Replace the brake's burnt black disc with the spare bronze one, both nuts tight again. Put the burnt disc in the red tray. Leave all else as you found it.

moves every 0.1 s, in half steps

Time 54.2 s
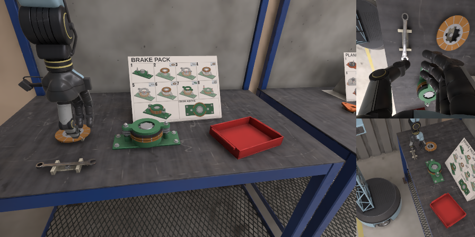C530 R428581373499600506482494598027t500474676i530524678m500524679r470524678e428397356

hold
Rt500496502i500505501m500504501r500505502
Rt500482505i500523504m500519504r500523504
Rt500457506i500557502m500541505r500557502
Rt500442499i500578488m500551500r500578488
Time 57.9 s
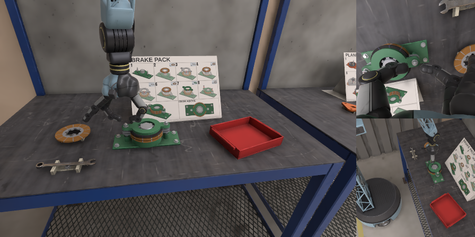C530 R457590399499600499400499506026t500471658i530624657m500520660r470625657e477417354

Rt500501500
Rt500502499i500498502m500495498r500498502
Rt500501500i500501500m500501500r500501500
Rm500499500r500499500
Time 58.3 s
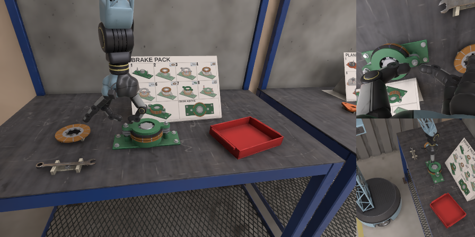C530 R457590399500600500400500506020t500475658i530624657m500518659r470624657e476416354

Rt500502500m500502501r500500499
R500500500r500502498
hold
R503504501500498500500m500501500r500505496
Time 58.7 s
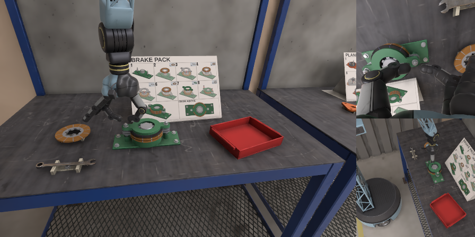C530 R457590399500600500400500506020t500477658i530625656m500520660r470622659e476416354

R504506503
R504508503
R502510503
R501510502
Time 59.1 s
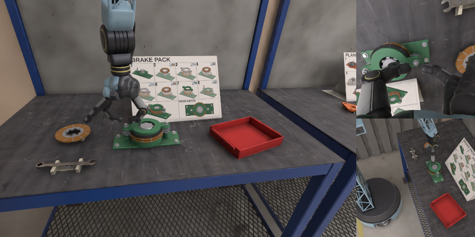C530 R458592399500600500400500505020t500477658i530625657m500520660r470625657e476418355

R500510500
R500510500
R500512500
R500510500
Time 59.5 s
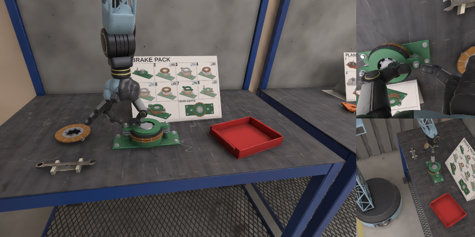C530 R458594399500600500400500505020t500477658i530625657m500520660r470625656e476420355

R500510500
R500510500
R500510500
hold
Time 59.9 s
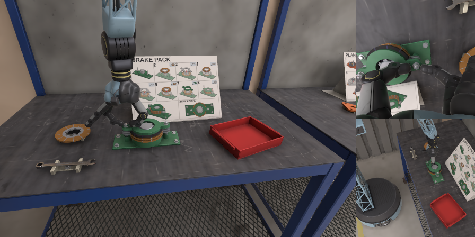C530 R458596400500600500400500505020t500477657i530625657m500520660r470625656e476421356

R500500500
Rt500500501
hold
hold
R499500498
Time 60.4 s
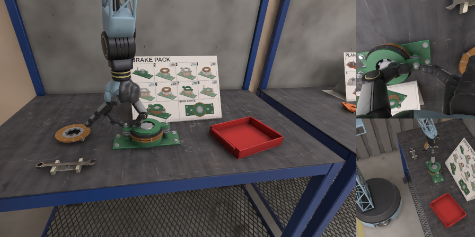C530 R458596400500600500400500505020t500477658i530625657m500520660r470625656e475421356

hold
Rt500503500m500498500
R500500500t500505500m500495500
hold
Rt500504500m500495500
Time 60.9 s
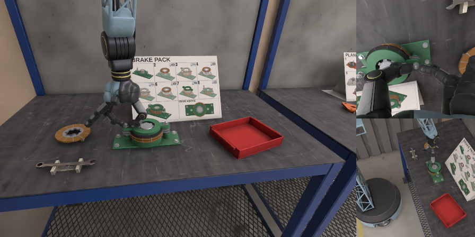C530 R457596400500600500400500505012t500482658i530625657m500517660r470625656e475421356

Rt500503500m500501500
Rt500503500m500501500
Rt500499500m500499500r500499500
Rt500500499i500497503m500494498r500497502
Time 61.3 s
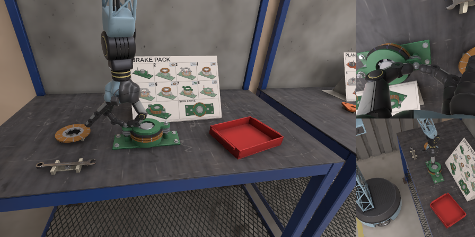C530 R458596400500600500400500505011t500483658i530625657m500517660r470624657e476421356

Rt500502498i500493506m500491496r500493506
Rt500504497i500493506m500490495r500492506
Ri500492506r500492506
Ri500492506r500492506
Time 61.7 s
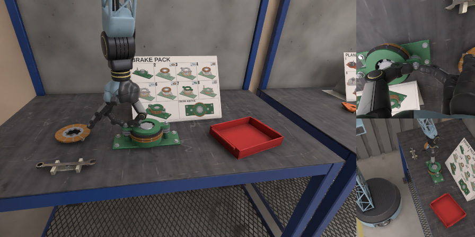C530 R457596400500600500400500505010t500483657i530616664m500516660r470615664e475421356

R503498501499492498500i500492506r500492505
R503498501500478500500i500492505r500492505
R502498499500462500500i500492505r500492505
R502500499500448500500t500504498i500492505r500492504
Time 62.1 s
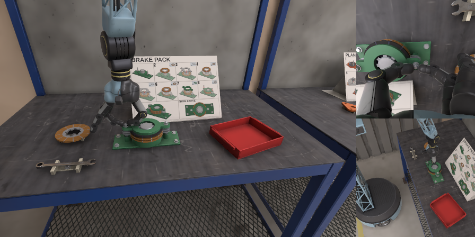C530 R457596400500600500401500487009t500484656i530606671m500516660r470605670e477422355

R502500499500440500500i500492505m500490495r500492504
R502500499500436500500r500493504
R503500501500434500500
R503500501500426500500i500499500r500496503
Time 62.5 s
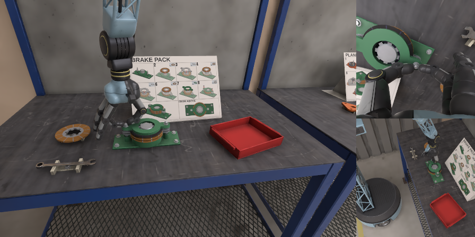C530 R457596400500600499417500445008t500484656i530600675m500516660r470598675e483424354

R504500500500438500500t500501500m500494497r500498501
R504500500500480500500t500501500i500501500m500499500r500501499
R504500500500528500500t500499500i500501500m500501500r500503498e494494501
R501502502500568500500t500498500
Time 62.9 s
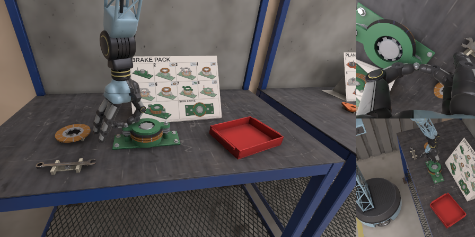C530 R458595399500600499420500440010t500484656i530601674m500518661r470598674e485425352

R500502500500592500500r500501499
R498500501500604500500t500498500m500500499
R498500501500606500500t500497500m500502500
R498500501500606500500t500497500m500502500
